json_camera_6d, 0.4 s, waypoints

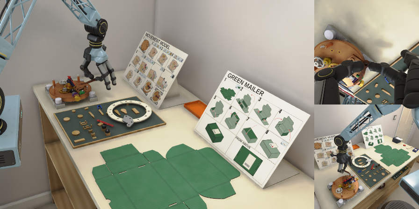R -316 -129 1705, -11 86 49, 92 28 -28, 10, tips 0 -19 158, 30 94 176, 0 14 160, -30 96 175. Base. Camera 804, 5 -88 -47
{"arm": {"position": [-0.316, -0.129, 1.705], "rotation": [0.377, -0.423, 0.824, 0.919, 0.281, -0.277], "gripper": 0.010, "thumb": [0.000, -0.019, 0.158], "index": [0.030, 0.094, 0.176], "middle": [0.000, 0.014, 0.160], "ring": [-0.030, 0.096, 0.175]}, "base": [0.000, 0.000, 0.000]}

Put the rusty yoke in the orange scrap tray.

{"arm": {"position": [-0.299, -0.130, 1.688], "rotation": [0.465, -0.406, 0.787, 0.880, 0.314, -0.357], "gripper": 0.000, "thumb": [0.000, -0.004, 0.149], "index": [0.030, 0.094, 0.176], "middle": [0.000, -0.008, 0.146], "ring": [-0.030, 0.095, 0.177]}, "base": [0.000, 0.000, 0.000]}
